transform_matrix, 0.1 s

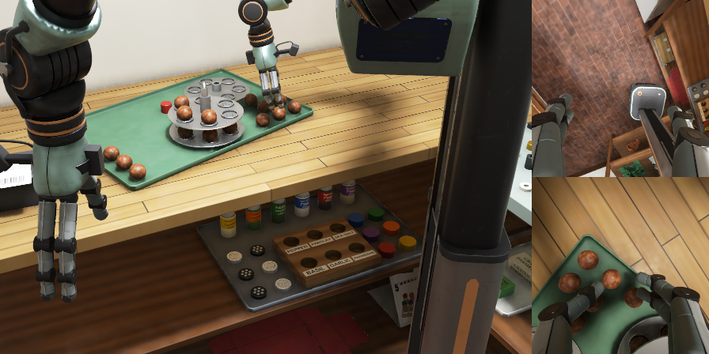R 260 -540 932, -23 1 -97, 0 100 1, 44, tips 0 -31 146, 12 30 147, -12 30 147. L 418 366 1153, 0 0 -100, 0 -100 0, 126, tips 0 75 145, 12 -74 147, -12 -74 147. Base. Camera 143 951 1620, 8 -85 -52, -100 -9 -1
right matrix: -0.973 0.003 -0.231 0.260 0.001 1.000 0.006 -0.540 0.231 0.006 -0.973 0.932; gripper: 0.044; thumb: 0.000 -0.031 0.146; index: 0.012 0.030 0.147; middle: -0.012 0.030 0.147
left matrix: 1.000 0.000 -0.001 0.418 0.000 -1.000 -0.001 0.366 -0.001 0.001 -1.000 1.153; gripper: 0.126; thumb: 0.000 0.075 0.145; index: 0.012 -0.074 0.147; middle: -0.012 -0.074 0.147
base: 0.000 0.000 0.000

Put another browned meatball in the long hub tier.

right matrix: -0.958 -0.162 -0.236 0.255 -0.158 0.987 -0.037 -0.558 0.239 0.002 -0.971 0.918
